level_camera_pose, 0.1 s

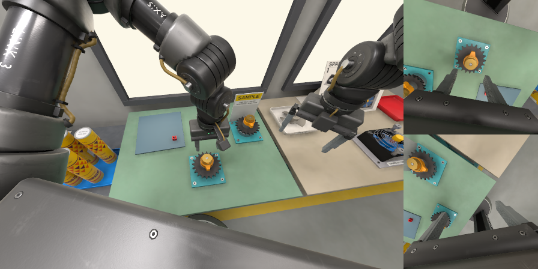R 297 331 238, 0 100 0, 79 0 -61, 110. L 21 413 259, 0 100 0, -99 0 -14, 60. Camera 1437, 0 80 60, 100 0 0
R574583310500600500579500439110 L505603315500600500401500486060

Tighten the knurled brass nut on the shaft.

done
